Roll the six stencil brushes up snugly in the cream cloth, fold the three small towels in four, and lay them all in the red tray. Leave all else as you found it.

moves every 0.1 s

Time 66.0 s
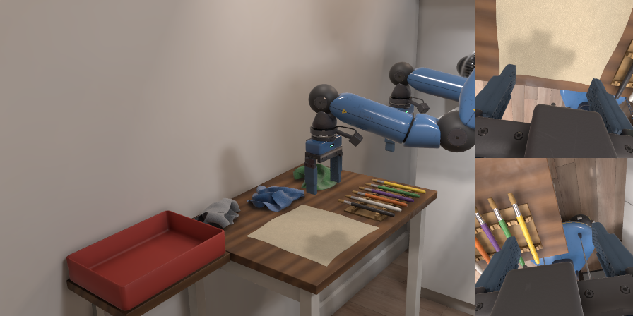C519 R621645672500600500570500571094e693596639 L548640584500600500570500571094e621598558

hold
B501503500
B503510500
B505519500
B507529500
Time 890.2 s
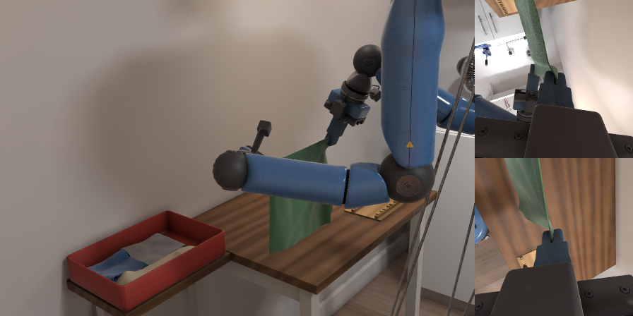C519 R551610584464591522435459564002e642594558 L515610548541528587424458549002e569594481

R502503483 L502503483501500501500
R503504486 L504504485
R504505487 L505505487
R505505487 L504505488
R505505488 L504506488
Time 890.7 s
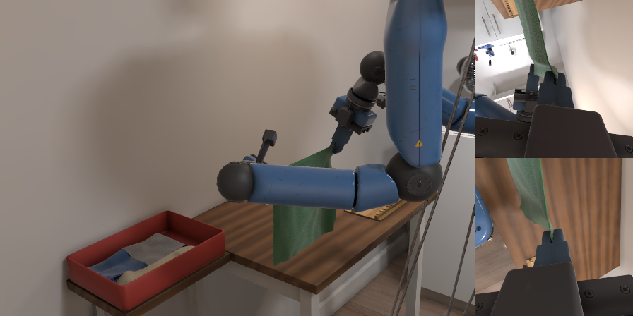C519 R553613575463590523436458564002e647594558 L517612539541527587424457549002e572594481

R505505489 L504505489
R503503493 L503503493
hold
hold
hold
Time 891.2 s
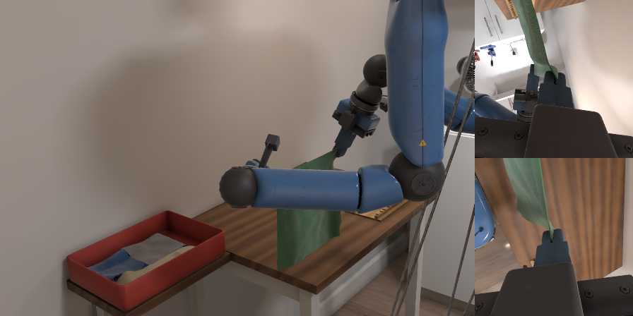C519 R554614573463590523436458564002e649593559 L518613537541528587424457549002e574593481

hold
hold
hold
hold
R500500500
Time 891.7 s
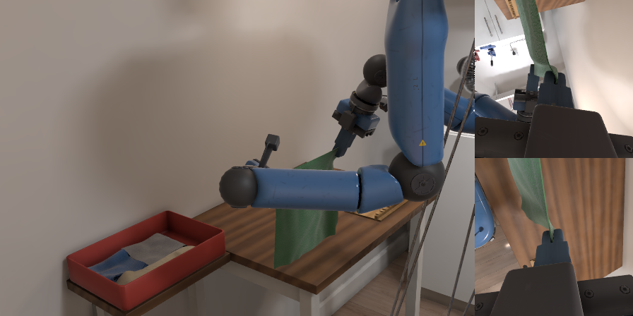C519 R554614573464590523436458564002e649593559 L518613537541528587424457549002e574593481

hold
hold
hold
hold
hold
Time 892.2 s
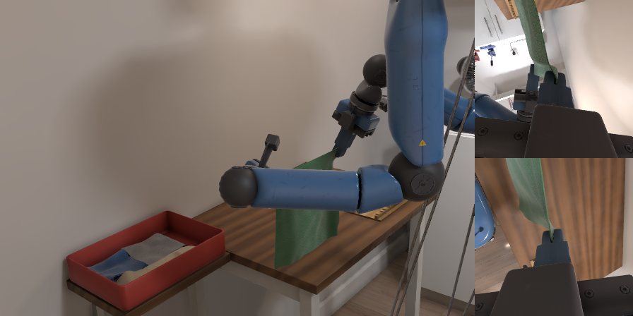C519 R554614573464590523435458564002e649593559 L518613537541528587424457549002e574593481

hold
hold
hold
hold
hold
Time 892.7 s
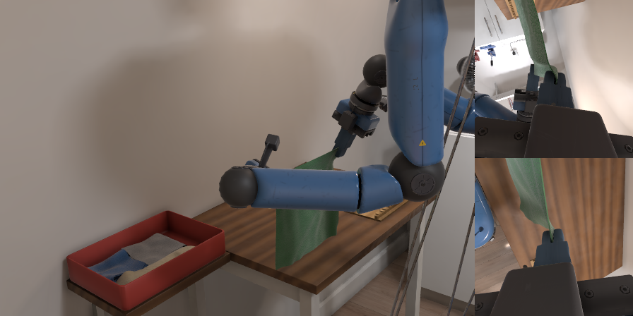C519 R554614573464590523435458564002e649593559 L518613537541528587424457549002e574593481

hold
hold
hold
R499504501500500501500 L499504501499500500500
R498508502 L498509502
R497510503 L497510503
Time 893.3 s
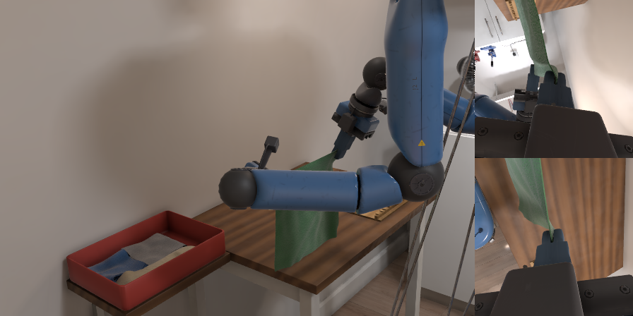C519 R554616573463590523436458564002e649593559 L518615537541528587424458549002e573593481

R496511504 L496510504
R494512506 L494512506
R491513508 L491514508
R489514510 L489515510
R488515512 L488515511
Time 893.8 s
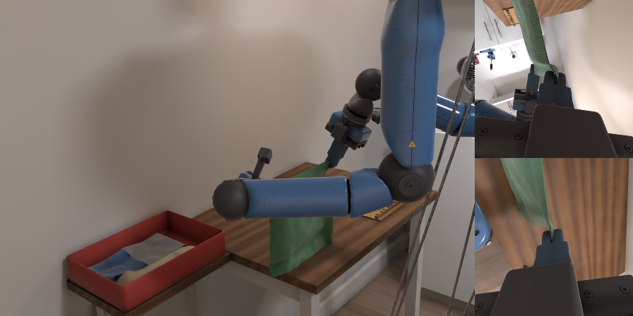C519 R550623577463590522436458564002e648594558 L514622541541528587424458549002e568594481

R488515513 L488516512
R488515512 L487516513
R488515512500500501500 L487515512
R488515512 L488514511499499500500
R489514511 L489514511
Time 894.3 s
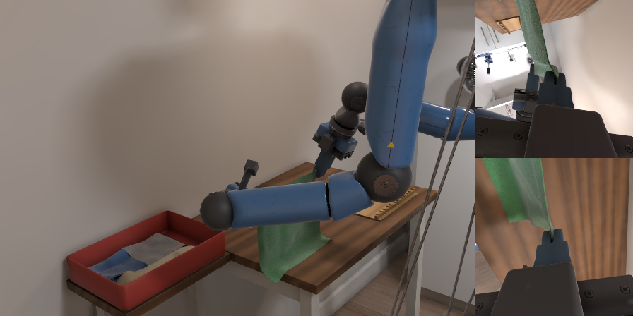C519 R543632584462590522436457564002e643594558 L507631548541528587424458549002e559594483

R489512510 L490514510
R490512509 L490513509
R490512509 L490512509
R491513510 L490513509
R491513510 L490513509
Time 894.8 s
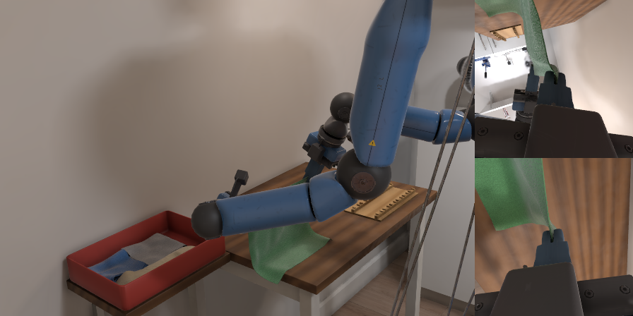C519 R537639590462590522436457564002e637594559 L501639554540528587424458549002e550593485

R491512509 L491512509
R491512509 L491512509
R491512509 L490512509
R491510508 L491511508
R495506505 L495507505
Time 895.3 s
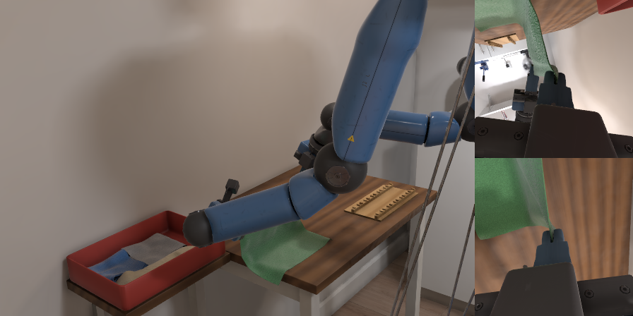C519 R532646594462590522436457564002e631594561 L496645559540528587424458549002e540591489

hold
hold
hold
hold
hold
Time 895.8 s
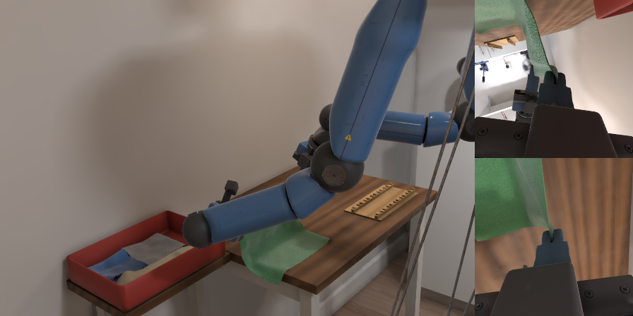C519 R532646595462590522436457564002e631594561 L496646559540529587424458549002e539590489

hold
hold
hold
hold
hold
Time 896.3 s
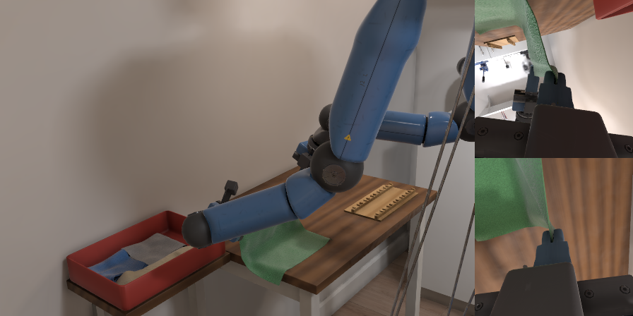C519 R532646595462590522436457564002e631594561 L496646559540529587424458549002e539590489

hold
hold
R504505496502499502500 L503505496502500503500
R508511492505499504500 L507510491505500506500
R509512491506500506500 L509512489505500507500
R509511491506500506500 L509511489504500507500
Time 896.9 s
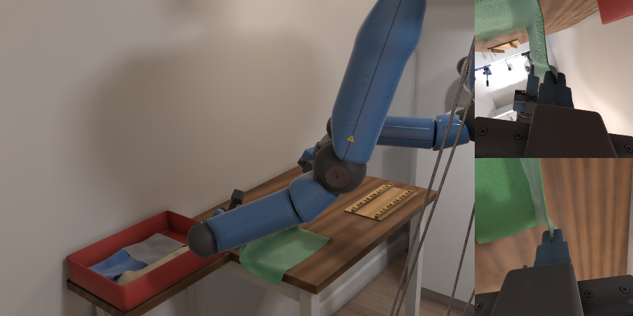C519 R534650592458586527438451561002e637594559 L498649556538527588427450547002e541591488

R508512491505500505500 L508512490503500506500
R507513492504500504500 L507512491503499505500
R506513493503500504500 L506512492502499505500
R506512493503500504500 L506512492502499505500
R506512493504500504500 L506513492502499505500
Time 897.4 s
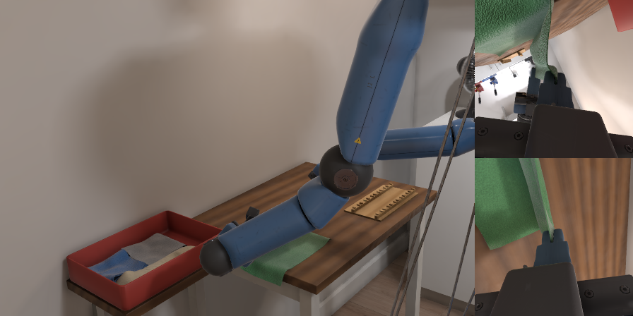C519 R537656588451581533442442557002e644594558 L502655552535526590431442543002e543591486

R507512493504500503500 L506513492501499505500
R507512493504500504500 L506512491501499505500
R507512493503500504500 L507512491502498505500
R508513493503500503500 L507514491501498505500
R508513492503500503500 L507514491500498505500
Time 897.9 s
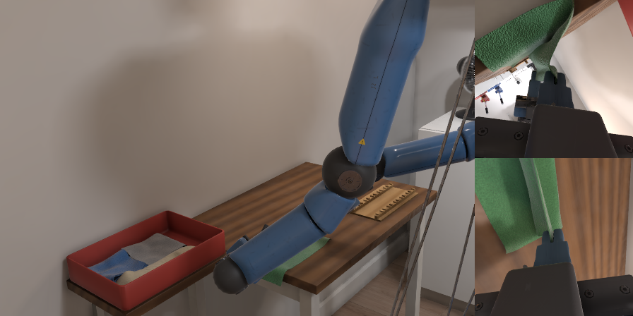C519 R541664584446575539447434553002e649593559 L506663547530526592436434539002e544592485

R508514492503500503500 L507514491500498504500
R509514492503500502500 L508515490501497504500
R509514492503500502500 L507515489501497504500
R508514493502500503500 L507513490500498504500
R506509496 L504508494499499503500
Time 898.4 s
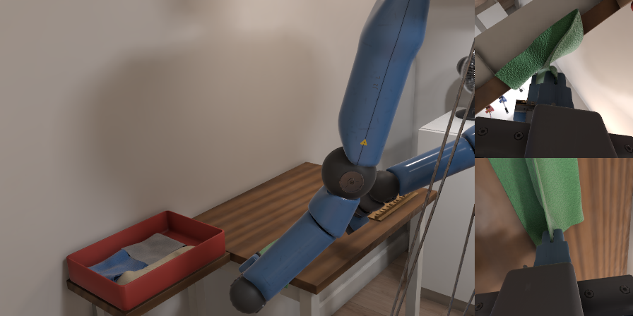C519 R545671579442569542450428549002e650593560 L510671541524526593440429536002e544592483

R503503499501500500500
hold
hold
hold
hold
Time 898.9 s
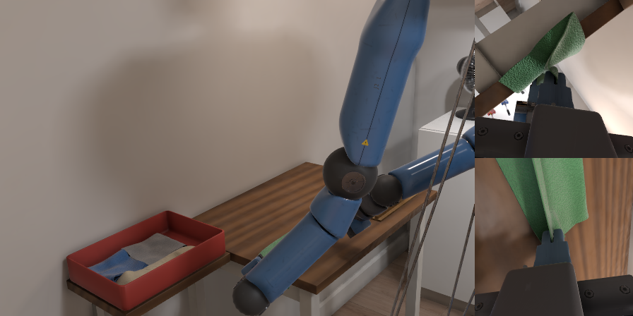C519 R546672579441569542450428548002e650593560 L511672541524527593440428536002e544592483

hold
hold
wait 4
R501490503497501497500 L497489501499500497500
R501480504495501494500 L496479503497501493500
R501475504494501493500 L497475503497502492500
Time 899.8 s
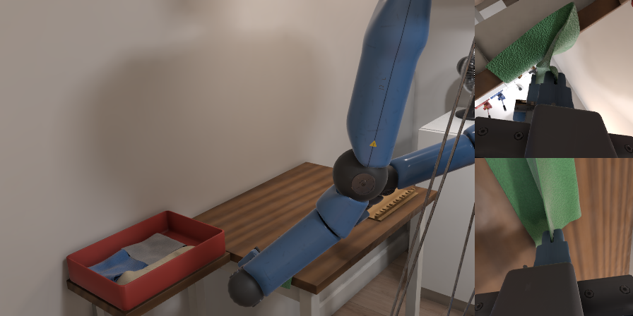C519 R546667579445574539447433552002e652593560 L510667542527528592436433539002e549593483

R501475503494501493500 L498474503497502492500
R501475502493501493500 L498473502497501491500
R501474502494501493500 L499473502497501491500
R502473501495500494500 L500472501497501493500
R504472500496500495500 L502471500498501495500
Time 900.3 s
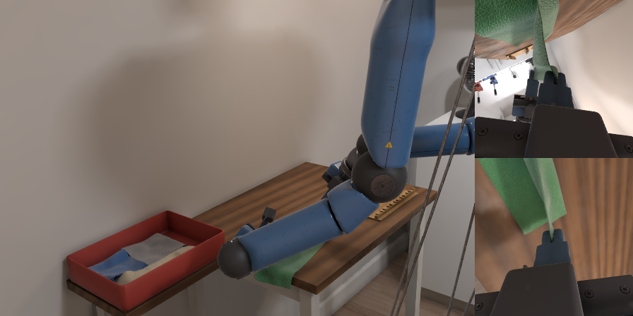C519 R546654580454583531441445559002e652593558 L510654543533529590429444543002e557594483

R505471499496500496500 L504471499499501495500
R505471499497500496500 L504470499499502495500
R505471499497500496500 L504470499498502495500
R505471498497500497500 L504470499498501495500
R505471498497500497500 L505470498498501495500
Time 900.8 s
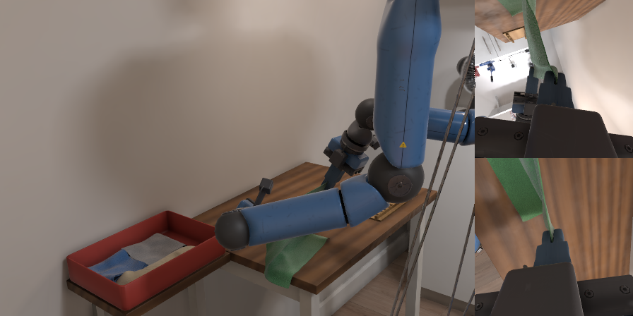C519 R548639579459587526438452562002e652593558 L512638543537528588426452547002e565594482

R506472498497500497500 L505470498499501496500
R507472498497501497500 L507471498499501497500
R509472497 L509471497
R510472496 L511471496
R511473496 L512472495500500499500
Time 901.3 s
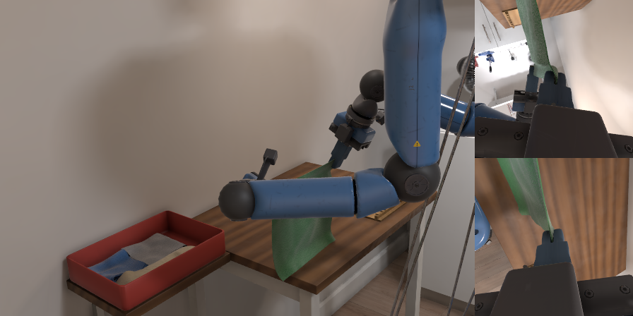C519 R553623578462590523436457564002e651593558 L516622541539528587424456548002e572594481

R510476496 L511476495500500498500
R509480496499500499500 L509480496
R506488498 L506488497
R503495499 L503495498
R502499499
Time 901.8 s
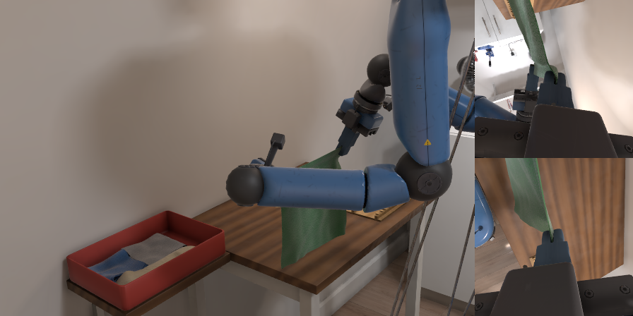C519 R557614576463590522436458564002e652593558 L520614539540528588424457548002e577593481

R501499499 L501499499
hold
hold
hold
hold
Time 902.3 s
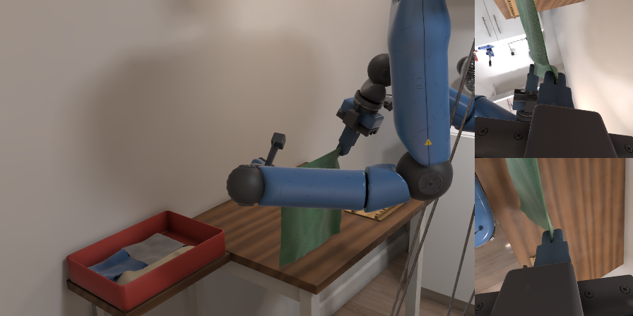C519 R557614576463590522436458564002e652593558 L521613539540528588424457548002e577593481

hold
R500504501500499500500 L499504501499500500500
R499508501 L499509503
R497510502 L498511504
R496511503 L496511504499501500500
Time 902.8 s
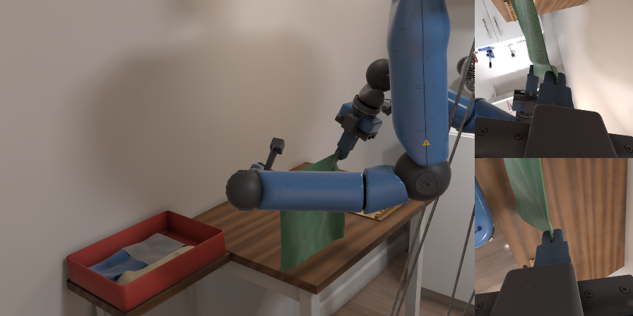C519 R556618576463590522436458564002e653593558 L520617540540528587424458549002e576593481

R494513505 L493512506
R491514508 L491514508
R489514511 L490515510
R488515512 L488515512
R488515512 L487515512
